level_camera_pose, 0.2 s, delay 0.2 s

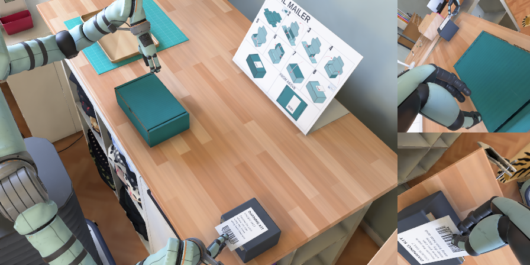R 66 1032 493, 67 20 71, -18 98 -11, 0, tips 13 34 103, 17 42 104, 4 43 105. L -155 972 1061, 4 100 3, -55 0 83, 27, tips 13 -20 105, 18 -59 105, 3 -59 105. Base. Camera 1108, 0 78 63, 100 0 0
R517758373567520571482598489000t500500500i500500500m500500500 L461743515504600503445500583027t500500500i500500500m500500500 B500500500

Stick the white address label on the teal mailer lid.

R516754372567520571482598489000t502514495i499493497m500496498 Li500500499
